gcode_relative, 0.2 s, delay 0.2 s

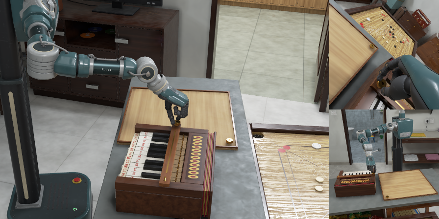R 536 -499 155, 0 -1 -100, 100 -4 0, 0, tips 3 36 124, 26 55 124, 6 45 70, -10 42 62, -21 41 56. Base. Camera 312 -1855 960, 12 86 -49, 99 -12 2

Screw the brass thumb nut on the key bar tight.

M100 (thumb) 1.3 0.0 -1.0
M100 (index) -2.1 1.2 0.1
